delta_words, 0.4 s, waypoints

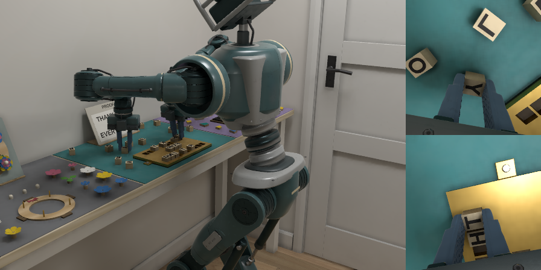R -95 574 1754, 9 99 14, 82 1 -57, 23. L -284 586 1634, 0 100 0, 100 0 -6, 23. Base. Camera 609, 0 31 95, 100 0 0

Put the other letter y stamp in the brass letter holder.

R down 4 open 13 L down 1 close 10 B500500500
